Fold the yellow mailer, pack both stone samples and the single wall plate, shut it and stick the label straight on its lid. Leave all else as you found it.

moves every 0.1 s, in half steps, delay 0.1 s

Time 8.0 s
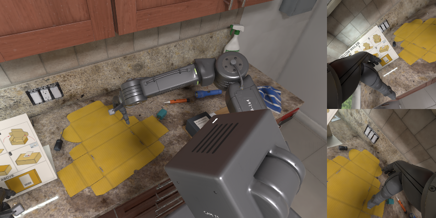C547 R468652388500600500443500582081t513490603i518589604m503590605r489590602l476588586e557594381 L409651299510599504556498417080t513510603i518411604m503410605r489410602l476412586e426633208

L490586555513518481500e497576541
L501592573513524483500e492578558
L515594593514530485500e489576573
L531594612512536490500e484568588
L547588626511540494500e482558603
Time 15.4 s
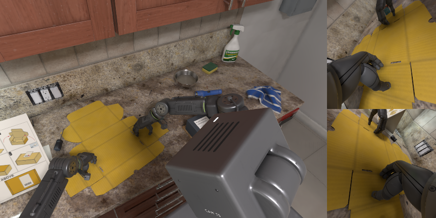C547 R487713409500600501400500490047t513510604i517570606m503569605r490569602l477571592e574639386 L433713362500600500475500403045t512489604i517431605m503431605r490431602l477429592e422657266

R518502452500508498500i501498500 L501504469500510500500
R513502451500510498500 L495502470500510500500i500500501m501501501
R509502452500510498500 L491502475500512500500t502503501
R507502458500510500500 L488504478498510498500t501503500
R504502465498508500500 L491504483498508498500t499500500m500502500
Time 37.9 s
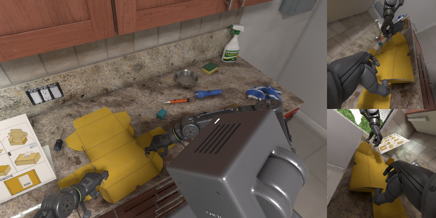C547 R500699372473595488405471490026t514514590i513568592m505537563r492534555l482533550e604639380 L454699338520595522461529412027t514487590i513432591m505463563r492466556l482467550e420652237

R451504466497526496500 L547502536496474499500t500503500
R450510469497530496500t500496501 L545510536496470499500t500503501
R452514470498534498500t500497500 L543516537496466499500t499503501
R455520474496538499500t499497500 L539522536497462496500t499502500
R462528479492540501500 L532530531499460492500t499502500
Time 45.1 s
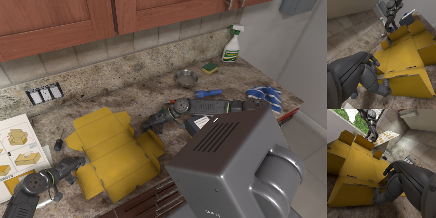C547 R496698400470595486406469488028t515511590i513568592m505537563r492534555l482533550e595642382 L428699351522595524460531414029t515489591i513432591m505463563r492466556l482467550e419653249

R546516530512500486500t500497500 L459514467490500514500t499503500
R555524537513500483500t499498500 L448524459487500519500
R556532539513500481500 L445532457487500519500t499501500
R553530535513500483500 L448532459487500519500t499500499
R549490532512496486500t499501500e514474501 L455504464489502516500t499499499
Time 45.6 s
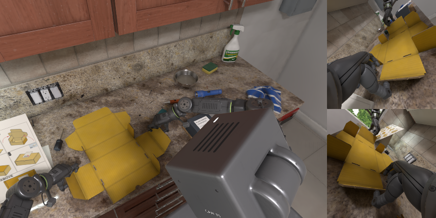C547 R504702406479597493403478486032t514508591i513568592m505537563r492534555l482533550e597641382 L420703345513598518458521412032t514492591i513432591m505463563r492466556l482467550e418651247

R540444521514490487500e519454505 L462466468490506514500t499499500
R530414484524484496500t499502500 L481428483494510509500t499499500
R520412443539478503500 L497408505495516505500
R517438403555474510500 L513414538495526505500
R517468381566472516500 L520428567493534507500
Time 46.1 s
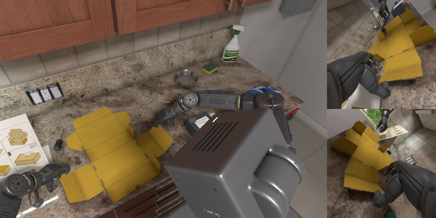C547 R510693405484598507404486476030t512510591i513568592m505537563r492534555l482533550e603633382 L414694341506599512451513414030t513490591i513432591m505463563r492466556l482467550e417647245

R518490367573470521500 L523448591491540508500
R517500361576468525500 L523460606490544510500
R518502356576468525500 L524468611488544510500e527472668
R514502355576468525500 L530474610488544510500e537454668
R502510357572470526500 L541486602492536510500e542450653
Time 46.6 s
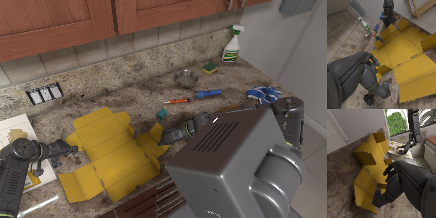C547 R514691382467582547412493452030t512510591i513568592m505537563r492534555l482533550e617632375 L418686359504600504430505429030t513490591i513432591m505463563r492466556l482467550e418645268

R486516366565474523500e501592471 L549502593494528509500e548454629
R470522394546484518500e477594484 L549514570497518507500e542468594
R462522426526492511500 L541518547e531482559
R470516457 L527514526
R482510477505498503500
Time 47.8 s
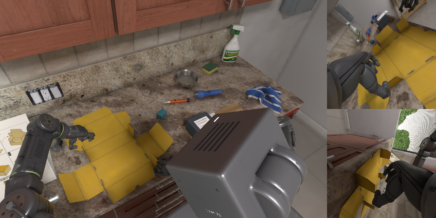C547 R508695360451557566420501440030t512510591i513568592m505537563r492534555l482533550e615650370 L427687375500600500419500441030t513490591i513432591m505463563r492466556l482467550e426637293

R500500498
hold
L499498496
hold
R502500498
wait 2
Lt500500501i500499502
Lt501503506i500495508m500499510r500501504l500501501
Lt502510511i502487512m499491526r499499521l501503511
Lt502516511i503484510m498468539r497477542l499492531
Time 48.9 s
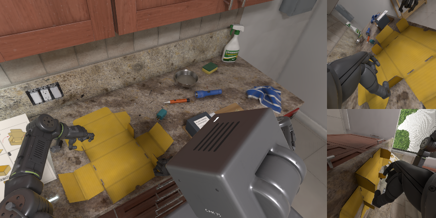C547 R508695360451557566420501440030t512510591i513568592m505537563r492534555l482533550e615651370 L427687375500600500419500441032t513491593i513429595m505463565r492467557l482467551e426637292

Lt500516506i504489505m499451531r498448540l495464538
Lt500511501m500463515r499449523l493447524
Lt498505500i502497500m500479502r500470505l495457505
Lm500490500r500488499l499477494
Lm500493500r500493499l500491495
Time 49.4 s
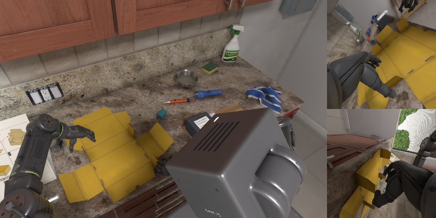C547 R508696360451557566420501440030t512510591i513568592m505537563r492534555l482533550e615651370 L427687375500600500419500441080t513511603i517412604m503416606r490416603l476419589e426637292

hold
Rt501499501i500502502m500500501
Rt502495507i500507509m499502513r500499505l501500501 Ll500499500
Rt502488512i502514512m498514531r499504527l502497513
Rt501483511i503514510m498540539r497529544l499512535
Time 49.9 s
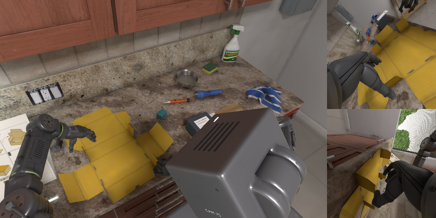C547 R508696360451557566420501440033t513509593i513572595m505536566r492533557l482533551e615651370 L427687375500600500419500441080t512511603i518412605m503410606r489410602l476412585e426637292

Rt499486505i505510504m499549527r497549539l494541538
Rt499491501m500534511r498546519l492552521
Rt498496499i502502499m500518500r501527504l494543500
Rm500507500r501515498l500518495
Rl501506497
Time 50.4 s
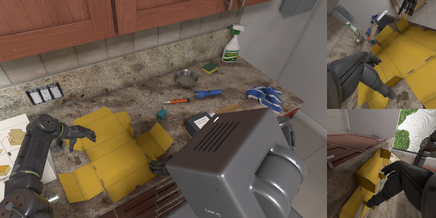C547 R508696360451557566420501440081t513490603i518586605m503585605r489582604l476580590e615651370 L427687375500600500419500441080t512510603i518412605m503410606r489410602l476412586e426637292

Rm500502500l501503498
R500500500t500509501i500498500m500495500r500496500l500499501 L502502498t500491502i500505501m500505500r500505500l500503502
R497504505500502500500t500514501i500492500m500489500r500490500l500494503 L502508498t500485502i500510501m500510500r500510500l501507504
R492508512t500515501i500491500m500488500r500488500l500493504 L500518498t500485501i500511500m500511500r500511500l501508504
R487514517t500512500i500494499m500488500r500489500l500493503 L500526498t500490500m500511500r500511500l501509504
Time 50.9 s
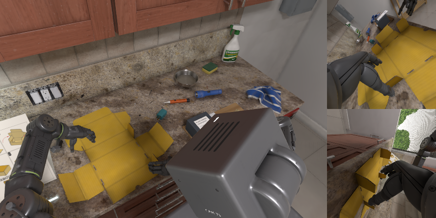C547 R508696360451557566420501440073t513497604i517581607m503584605r490585602l477584588e615651370 L427688375500600500419500441074t512503605i518418606m504415606r490415602l476415588e426637292

R484518521t500513500i500493499m500488500r500488500l500493502 L500532498t500492499i500507499m500511499r500511500l500510503
R482520524t500513500i500491500m500488500r500488500l500490502 L502536498t500489500i500511500m500511500r500511500l500511502
R484520523t500512500i500489500m500488500r500488500l500487501 L502536498t500488500i500512500m500512500r500511500l500512500
R484518521t500503500i500489500m500489500r500489500l500487500 L502534498t500489500i500512500m500512500r500512500l500510500
R485516519t500502500i500494500m500495500r500495500l500491500 L502530498t500498500i500502500m500501500r500506500l500505500
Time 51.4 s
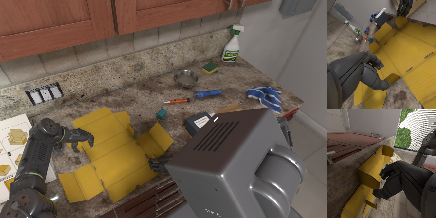C547 R505699365452557566420501440033t512518605i517565606m503563606r490564602l477566592e612653371 L427695375500600500419500441035t512484605i518436605m504435605r490435602l477435592e428641294

R487516517i500496500r500496500 L501526496t501486497i500508499m500504499r500505500l500504500
R490512514t501508498i500496499m500498499 L501522496t500498500i500503500m500504500
R493508507t500501500i500497500m500498500r500499500 L502514498t501490497i500507498m500505499
R497504505t500503500i500497500r500499500 L502508498t500504501i500499500m500502500
Rt501511497i500493498m500497499 L502504498i500499500
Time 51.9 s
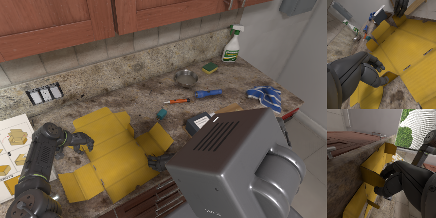C547 R502702368452557566420501440023t513522604i517558605m503558605r490558602l476560592e611654371 L427699375500600500419500441019t513475604i517444605m504442605r490441602l477440592e429643294

R500500500t500500501i501500500m500500499 Li500498501
Rt500497501i500502500m500501500
Rt499498502i500498501m500497501r500495500l500495500 Lt500496500i500503500m500504500r500505500l500504500
Rt500504500 Lt500495500i500505500r500506500l500505500
Rt500506500i500495500m500495500r500495500l501494500 Lt500495500m500505500r500506500l500505500
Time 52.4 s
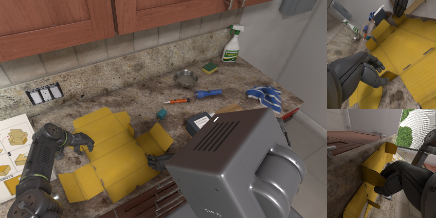C547 R502702369452557566420501440021t513523605i518556605m503557605r490557602l476559592e610654371 L427700375500600500419500441022t513478605i517443605m504443605r490443603l477441592e429643295

Rt500506500i500495500m500495500r500495500l501494500 Lt500496500i500504500m500505500r500506500l500505500
Rt500505500i500495500m500495500r500495500l500494500 Lt500496500i500505500m500504500r500506500l500505500
Rt500505500i500495500m500495500r500495500l500494500 Lt500496500m500505500r500506500l500506500
Rt500505500i500494500m500495500r500495500l500494500 Lt500495500i500505500m500505500r500506499l500506500
Rt500505500i500494500m500495500r500495500l500495500 Lt500495500i500505500m500505500r500505499l500506500
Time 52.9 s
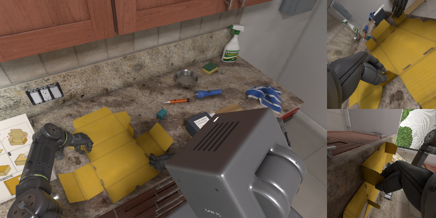C547 R502702369452557566420501440003t513532605i518547606m503548605r490548602l477548592e610654371 L427700375500600500419500441006t513470605i518451605m504451605r490453603l477450592e429643295

Rt500501500i500497500m500495500r500495500 Lt500495500i500505500m500505500l500505500
Rt501514494i499493496m500497498r500495500l500496500 Lt500500499i500505500m500505500r500501500
Rt503529485i499485492m500495496 Lt501487495i500506498m500502499r500502499l500503500
Rt506540474i498480488m501492494r501494497 Lt503472486i499512493m500505496r501504498
Rt506537475i500479488r501492496 Lt506461475i498518489m501508494r501505498
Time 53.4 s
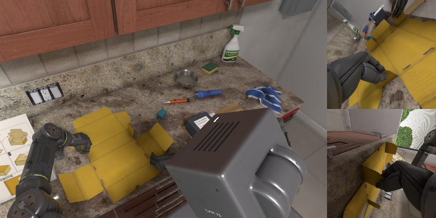C547 R502702369452557566420501440000t513534605i516545605m503544605r489543603l476543592e610654371 L427700375500600500419500441000t513469605i518457606m504456606r489456602l476456592e429643295

Rt506536476i501477488m501491495 Lt506463476m501509494r501506497
Rr501495497 Lt506464477i498519489m500510494r501507497
Rt504536476r502496498
hold
Lt506465477
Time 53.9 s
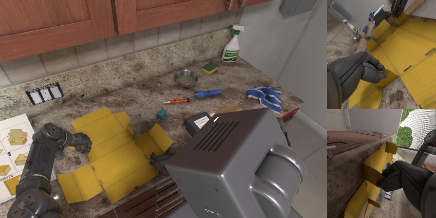C547 R502702369451557566420501440000t515536604i518545606m505544604r489540601l476542592e610654371 L427700375500600500419500442000t513465604i518456605m502455604r489455602l476458592e429643295

hold
hold
R493500497493502493500 L502500491507500505500
R486500499486502488500 L503502483516500511500
R481498506474502480500 L508502476526500518500
R478498512467502476500 L511502472530500521500
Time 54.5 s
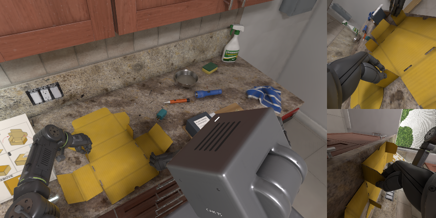C547 R501702368454561564420501441000t514535604i518545605m505544604r490541602l477542592e609653372 L427700374496600504419499442000t513465604i518456605m501456604r489455602l476458592e428644292

R475498521458502471500 L515502471535500524500e457504410
R475500529453502468500t503537475i498479488m499493496r500495498 L519504470537500526500
R476502533453502468500 L521506468540500527500
R474504535460502471500 L523508467542500527500t506466478i498520489m503511494r502508496
R476508535472502479500t506538475i498480489m501492496 L523512467542500527500
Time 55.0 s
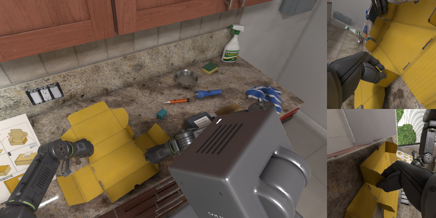C547 R498701372469584544420501440000t512534604i518543605m503543604r489543603l477542592e598640382 L430700369477593530419499442000t512465604i518456605m501455604r489455603l476458592e419645273

R476514533 L523514467542500527500
R479520530494502489500 L521516470540500527500
R479524530504502487500 L521518472537502526500
R479530528509500484500 L520520476530502521500
R479534528513500479500r502493497 L516520479523502516500
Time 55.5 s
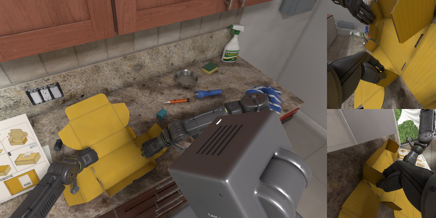C547 R494702376476589539420504441000t513535604i518544605m505544605r489541602l477542592e592636385 L433700365463578550419500441000t512465604i517456605m501455605r490455602l476458592e417647262

R480536526510500478500 L515520481
R484538525506502477500 L511518484
R486538523498504478500 L510518486m503512493
R489538520490504479500e450494505 L508518488
R491536516485504482500 L506518489m502511494r500506497
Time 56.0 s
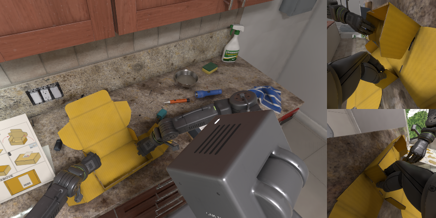C547 R490707381489590541421517442000t512535604i518544605m505544604r489541603l477542592e580636386 L435702362459571557418500442000t512465604i517456605m505456604r490456602l476458592e418650255

R494532513485504486500 L506518491m499509495
R498526509 Lm498508496l502501499
R501518504495502495500
Lt508466479m500510495l503501499
hold
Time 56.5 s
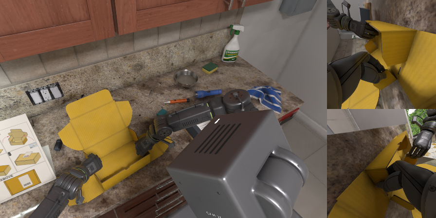C547 R489710383495594535421518442000t512534604i518544605m505544604r489542603l477542592e576635387 L436703361459571557418500442000t511465604i517456605m503455604r489456602l475458592e418651254

hold
Lm503511494l504501500
L500510498498498498500
L500516488498496498500
L504522479498492498500m502510494r501505498l503503499
L506528477
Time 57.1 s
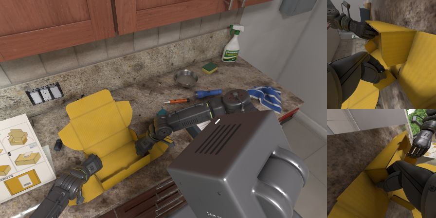C547 R489710383495594535421518442000t512534604i518544605m505544604r489542603l477542592e576635387 L436703361459571557418500442000t511465604i517456605m503456604r489456601l476457592e418652254

R502510500 L508530478m500509495
R502504500 L507528482t508465478i499519490m498506498
R504500499 L507530482
R504496497 L507532484t509465478m499508497
R504492497 L508532486
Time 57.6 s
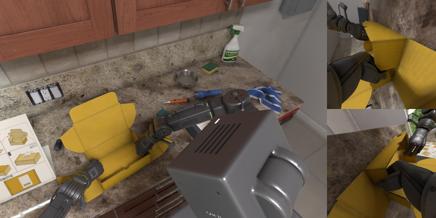C547 R489710383496594534421518442000t513535604i518544605m505544604r489542603l477542592e576635387 L438707357457571556420500440000t511466604i517456605m505456604r489456601l478457592e420655250

L507528493t510465478m500508496l499504499
L506522499
Rm499492496r502493496 L505520503500498498500
L505520505502498500500
L505518505t510465477l499502499
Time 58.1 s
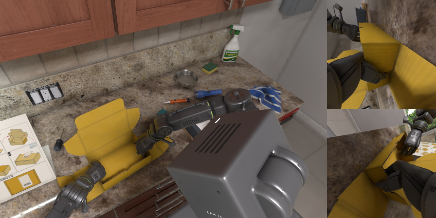C547 R490709383496594535421518442000t513535604i518544605m505544604r489541603l477542592e577634387 L439710357457571556420499440000t512466604i517456605m505456604r489457601l477457592e421657250

L503518504502498502500
hold
L498516500
Lt509466478i499521488l498502499
hold
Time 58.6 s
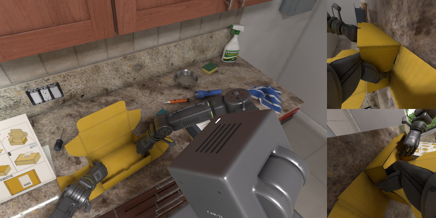C547 R490709383496594535421518442000t513535604i518544605m503544604r489541602l477542592e577634387 L441710358457570557420500440000t513465604i517455605m505456604r489457601l477458592e422659251

hold
R495500495497496507500
R491500494492494512500t503530484i498484492m501494497r501495498
R491500494492494512500t501511496i499494498m500498499r500498499
Rt500499500i500501500m500501500r500500499l500501500
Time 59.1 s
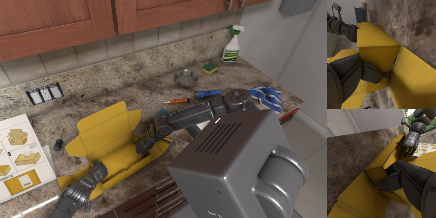C547 R489709382493594533421515440000t513534604i518544605m504544605r489541603l477542592e577635387 L441711358457570557420500440000t513465604i517455605m505456604r490457601l477458591e422659251

Ri500502500r500501499l500502500
Rt500500499i500503500m500502500r500501500l500503500
Rt501499499i500503500m500503500r500502500l500503500
Rt501495499i500506500m500506500r501506500l500507500
Rt500489500i500510500m500511500r500516500l500515500
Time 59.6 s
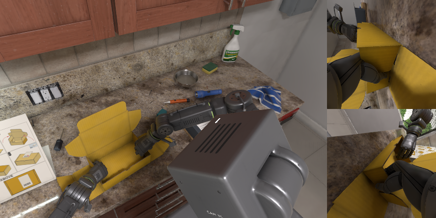C547 R489709382489595531422511439004t513531604i518547605m504547605r489544603l477545592e578636386 L441711358457570557420500440000t513465604i517455605m505456604r490457601l476458591e422659251

Rt500489500i500510500m500510500r500513500l500512500
Rt499493500r501509499l500507500
R500500498l501505499
hold
R500496498t500499500i499502500m500502500r500502500l500504500
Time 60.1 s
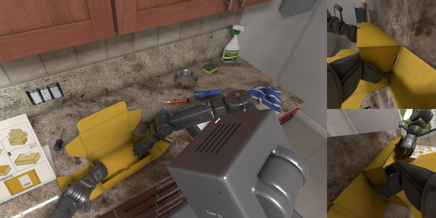C547 R488709382489595531422511439025t513520604i518558605m504558605r490559602l477558592e578636386 L441711358457570557420500440000t513465604i517455605m505456604r490457601l476458591e422659251

R501474496l500502500
R505444493t500498500i500502500m500502500l500502500 Lt508466479r500502499l499502500
R506408491l500501500
R508384490498502500500t500500501i501500500l500499500e525442506
R517380503490514502500t501505500i500497500m500499501l500499500
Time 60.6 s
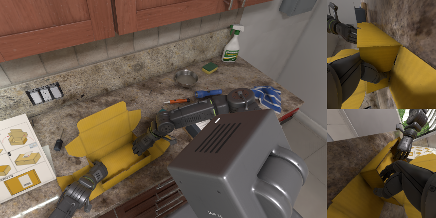C547 R489700381489594531422511439030t512518604i518560605m503560605r490560602l477563592e581631387 L441711358457570557420500440000t513465604i517455605m505456604r489457601l476458592e422659251

R524392518481528506500t500501500i500498500r500499500l500498500
R535426538471544507500t501505499i499497500m500499500r500498500l500498500
R542460551463556509500t501512497i499494499m500497499r500497500l500497500
R546488563459564510500t500501500i500499500m500499500
R549502566455568510500t500507499i500496499m500496500r500497500l500497500
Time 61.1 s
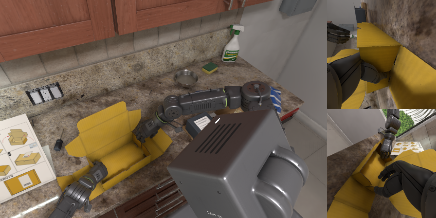C547 R494684385491597521411501454020t513525603i517556605m503558605r490559602l477560592e590625386 L441711358457570557420500440000t513465604i517455605m505456604r489457601l476458592e422659251

R549508566455570512500t499496502i500500501m500499501r500499500
R551512566455570512500t500501500i500498500m500499500r500496500l500496500e558508481
R555518567457570512500t501513496i500492498m500496498 Li498522487l501502499
R559524568459570510500t500502501i500496500m500494500r500497500l500496500
R570536571461572509500t499500502i500498501m500496501r500496500l500496500
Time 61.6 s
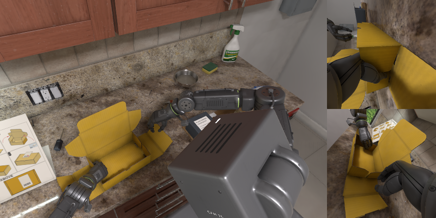C547 R503686397487599496401487500011t513529603i517552605m504555605r490554602l477555592e602628383 L441711358457570557420500440000t513465604i518455605m505456604r489457601l476458592e422659251

R578548573465574506500t499497502i500499501m500497501r500496500l500495500
R582564570467576506500t500503500i500496500m500495500r500496500l500495500
R577576563469574506500t500505500i500495500m500494500r500496500l500495500
R540594531471560507500i500495500m500494500r500496500l500495500e503520495
R500602500477542508500t500504500i500495500m500494500r500496500l500496500
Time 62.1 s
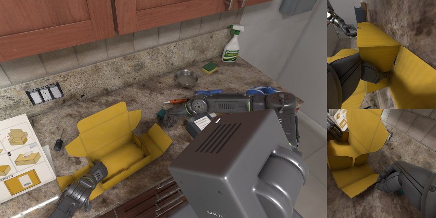C547 R517695410476595480414488549002t513533604i517547605m504547606r490549602l476548592e611630379 L441711358457570557420500440000t513465604i518455605m505456604r489457601l477458592e422659251

R469586477485524509500t501509497i500495498m500497498r500495500
R457562467491512506500t502521491i499488495m500494497
R457532467t503525487i499486493m500493496
R462516468t502515494i499490496m500496498
R464504472t502503499i501495499m501499500
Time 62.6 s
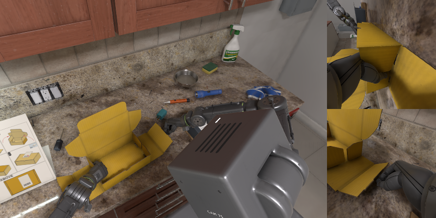C547 R514710407467591475425491566000t511540603i516544605m503542604r490543602l476544592e605636380 L441711358457570557420500440000t514465604i518455605m505456604r489457601l477458592e422659251

R467502474t502500499i502497499m501500500
R472500479500500502500t501500499
R476498480499498504500
R487490482499492506500t500500499i500502500m500502500r500502500l500502500
R494480481502488510500t500498500i501505501r500503500
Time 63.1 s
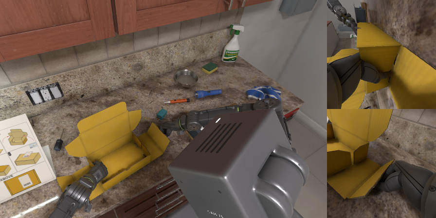C547 R509711404466591475425491566000t512535604i518541605m503542605r490542602l476544592e604639380 L441711358457570557420500440000t514465604i518455605m505456604r489457601l477458592e422659251

R501470482511482514500t500491501i500511501m500509501r500508500l500508500
R501460482522478518500t501486500i500518500m500513500r500511500l501509500
R494454481535472524500t501488500i500517498m500512500l500509500 Lt507467480i498523487r501502500l500502499
R484450479545468533500i500514497m500507500r500508500l500508500
R473452474550466540500t500498500i499509498
